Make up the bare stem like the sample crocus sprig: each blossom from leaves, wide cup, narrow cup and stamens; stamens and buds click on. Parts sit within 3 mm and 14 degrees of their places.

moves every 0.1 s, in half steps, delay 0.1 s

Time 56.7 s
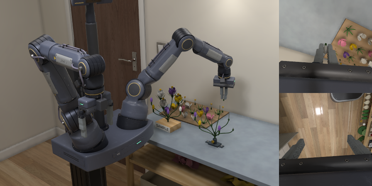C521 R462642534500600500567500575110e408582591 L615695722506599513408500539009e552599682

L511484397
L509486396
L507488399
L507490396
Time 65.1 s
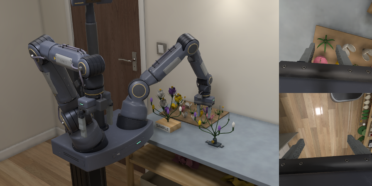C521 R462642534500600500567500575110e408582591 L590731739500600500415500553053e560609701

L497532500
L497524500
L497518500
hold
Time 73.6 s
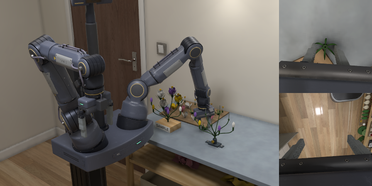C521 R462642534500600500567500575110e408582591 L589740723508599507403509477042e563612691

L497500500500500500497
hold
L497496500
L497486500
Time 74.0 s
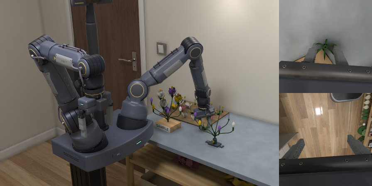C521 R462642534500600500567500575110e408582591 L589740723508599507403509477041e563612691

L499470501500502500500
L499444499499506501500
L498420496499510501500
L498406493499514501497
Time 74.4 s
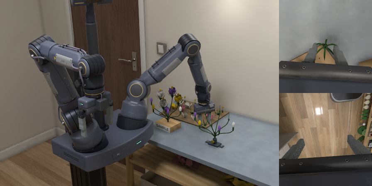C521 R462642534500600500567500575110e408582591 L589731723507600506402508480039e560607689

L498398487497514503496
L497396479497514503509
L498396472497514503500
L498400460499514504497
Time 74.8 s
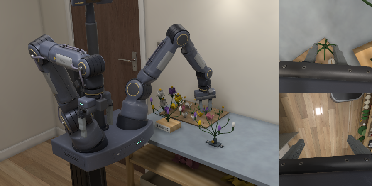C521 R462642534500600500567500575110e408582591 L589709719506600504401507491038e546594684

L500408449499514504500e430460486
L500420433497514503500
L500432422497514503509
L500448409500514503497
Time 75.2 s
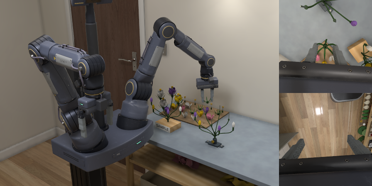C521 R462642534500600500567500575110e408582591 L589690706504600501400504501037e530585682

L500470401500512503496
L501490394497514503509
L501510399497514503500
L501528415497514503500
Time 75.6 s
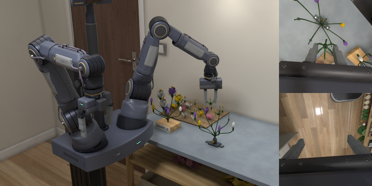C521 R461642534500600500567500575110e408582591 L589685684502600501401502512036e523582677

L499540435497512503509
L496542465499508501500
L498532490
L499516501
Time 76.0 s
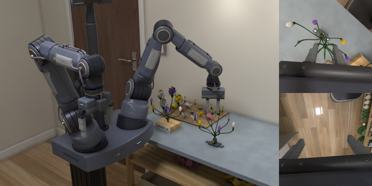C521 R462642534500600500567500575110e408582591 L589693672500600500402500519036e528585668

hold
L499500501
hold
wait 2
L497502500499500504500
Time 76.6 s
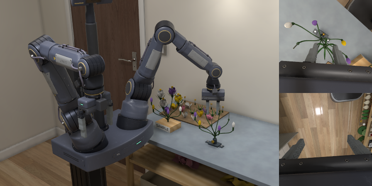C521 R461642534500600500567500575110e408582591 L589695672500600500402500519036e529586667

L496506502499500510500
L496508502498500514500
L496510502498500511500
L497510503
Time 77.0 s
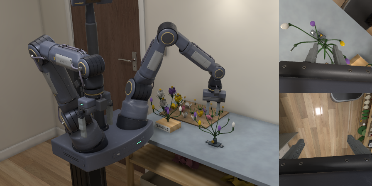C521 R462642534500600500567500575110e408582591 L589696672492600499402493519036e532588666

L499510501
L499510501
L499510501
L499510501
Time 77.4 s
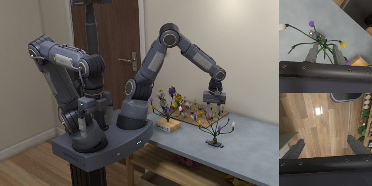C521 R461642534500600500567500575110e408582591 L589699672492600499402492519036e535589665

L499510501
L499510501
L499510501
L499510501
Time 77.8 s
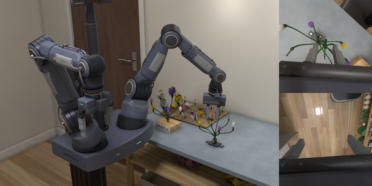C521 R461642534500600500567500575110e408582591 L589701672491600499402492519036e536590665

L499510501
L499510501
L497510500
L497510500
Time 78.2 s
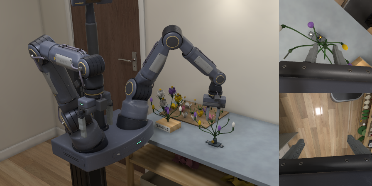C521 R462642534500600500567500575110e408582591 L589704673492600499402492519036e538591664

L499510501
L499510501
hold
hold
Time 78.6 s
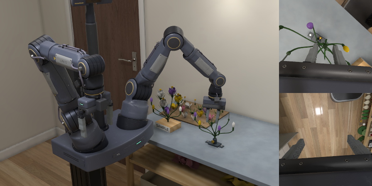C521 R462642534500600500567500575110e408582591 L589706672491600499402492519036e539592663

hold
L499500501500500500518
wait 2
L499498501
hold
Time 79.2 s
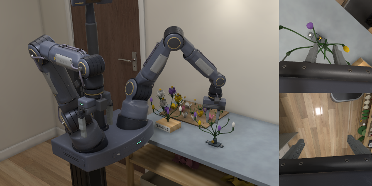C521 R461642534500600500567500575110e408582591 L589707672491600499402492519039e539592663

hold
hold
hold
L499488501
L499466501
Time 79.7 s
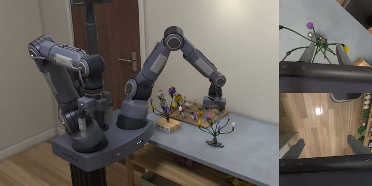C521 R462642534500600500567500575110e408582591 L589706672491600499402492519054e539592663

L496444510500498500500
L493426532500494500500
L492430557499490499500
L489452584500488497500
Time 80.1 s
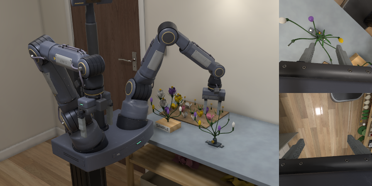C521 R461642534500600500567500575110e408582591 L588693677492600499402492516054e533587668

L488478601501488499500
L486494606501490499500
L485506607501490499500
L485514604501488499500
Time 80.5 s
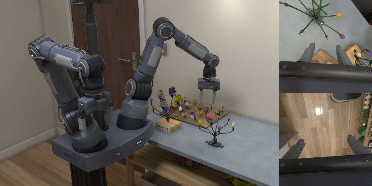C521 R462642534500600500567500575110e408582591 L585689699494600498400494508054e529584680

L488518604501488499500
L488520601501490499500
L486524603501490499500
L486526603500488497500
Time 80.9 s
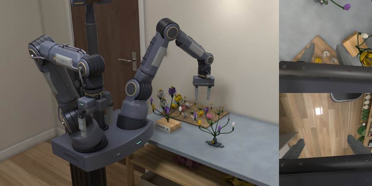C521 R462642534500600500567500575110e408582591 L583693721495600498400495499054e534586686

L486528603500488497500
L486530603503488497500
L486534603503488497500
L486534600501490499500
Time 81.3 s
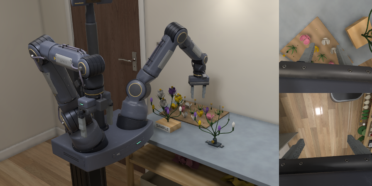C521 R462642534500600500567500575110e408582591 L580700744497600498401496490054e544593693

L486534600501490499500
L486536600503488497500
L485538599503488497500
L485540599501488499500
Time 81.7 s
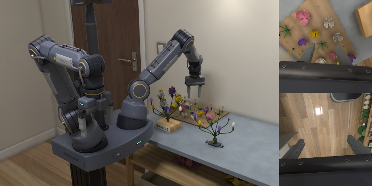C521 R462642534500600500567500575110e408582591 L578709766498600499402498482054e554604704

L487540596501488499500
L487542593503488497500
L487542587503490497500
L489542579503490497500
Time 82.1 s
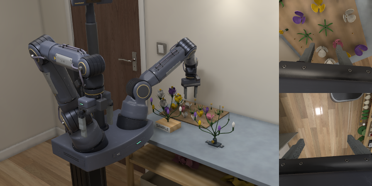C521 R462642534500600500567500575110e408582591 L575718786499600499404499473054e560619719

L491542561501490499500
L495534530e504542525
L498524509e506524508
L500510500501500499500e503506500
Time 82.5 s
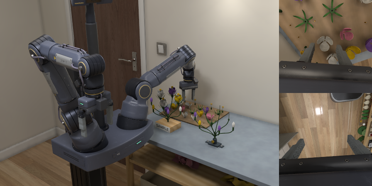C521 R462642535500600500567500575110e408582591 L574727797499600499405499468054e560631729

L499500499e501500499
hold
hold
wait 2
L497498497
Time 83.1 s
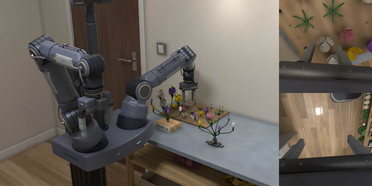C521 R462642534500600500567500575110e408582591 L574728797500600500405500468054e561632729

hold
hold
L500518500
L500536500
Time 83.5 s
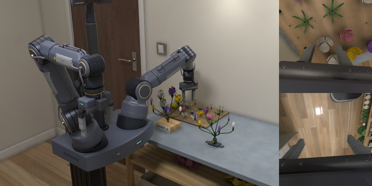C521 R462642534500600500567500575110e408582591 L574728797500600500405500468054e561632729

L499536501
L497524500
L499510499
hold
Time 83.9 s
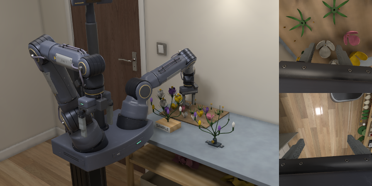C521 R462642534500600500567500575110e408582591 L574735797500600499405500468054e561637731

hold
L499498499500498500497
L497498500500498500496
hold
hold
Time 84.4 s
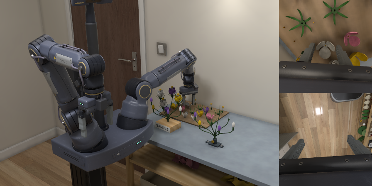C521 R462642534500600500567500575110e408582591 L574735797500600499405500467054e561637731

L499498499501500499497
hold
L499498499500500500497
hold
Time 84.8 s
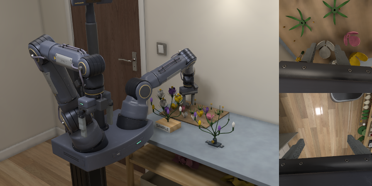C521 R462642534500600500567500575110e408582591 L574735797500600500405500467047e561636731

L499496499
L499486499
L499470499500502500497
L499446489500502500496
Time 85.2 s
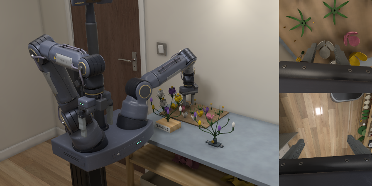C521 R462642534500600500567500575110e408582591 L574734797500600500405500467045e561636731

L501426477
L502418456
L505422437
L507428423500498500497
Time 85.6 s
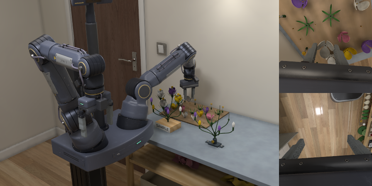C521 R462642534500600500567500575110e408582591 L575720792500600500405500468041e560625724

L508438416500498500496
L509444409499500501509e480434429
L509452409499500501497e475442432
L510456407e465442437
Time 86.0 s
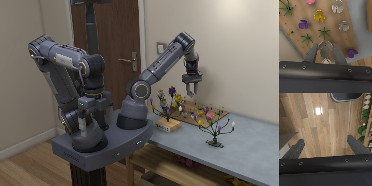C521 R462642534500600500567500575110e408582591 L577706774500600500405500468039e556608709

L509460406e458444442
L508462403e454448446
L510464402
L510468404
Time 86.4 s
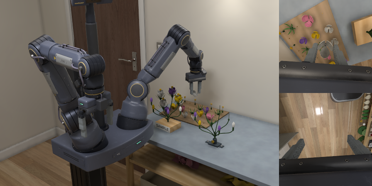C521 R462642534500600500567500575110e408582591 L579697753500600500406500467038e547595696

L510472402
L511474400
L512474396
L512478399
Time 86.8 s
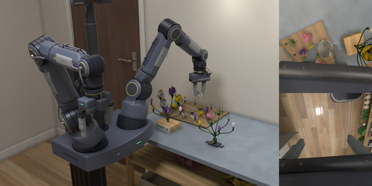C521 R462642534500600500567500575110e408582591 L582691731500600500406500467037e535587688

L511480400e470488455
L510482399
L511484395
L511486397
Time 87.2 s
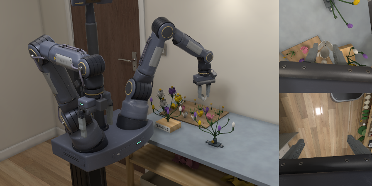C521 R462642534500600500567500575110e408582591 L585687708500600500406500467037e527584678

L511490397
L511498400
L510506404
L509520417
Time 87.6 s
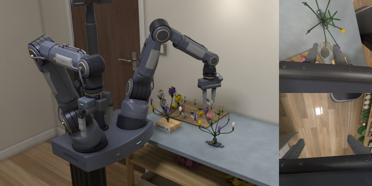C521 R462642534500600500567500575110e408582591 L587685686500600500406500467037e524584666

L506532436
L502536467
L501530493
L499516501
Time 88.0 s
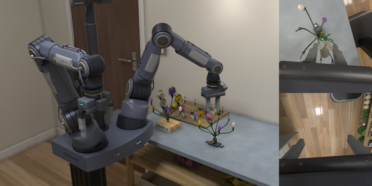C521 R461642534500600500567500575110e408582591 L589691671500600500406500467037e526588657

hold
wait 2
L499500501
hold
L499504501
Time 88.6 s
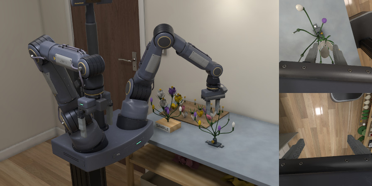C521 R461642534500600500567500575110e408582591 L589693671500600500406500467037e527588657

L497506503
L497508503
L499508501
L499510501
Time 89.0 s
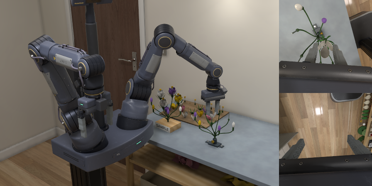C521 R461642534500600500567500575110e408582591 L589695672500600500406500467037e528589657

L499510501
L499510501
L499510501
L499510501
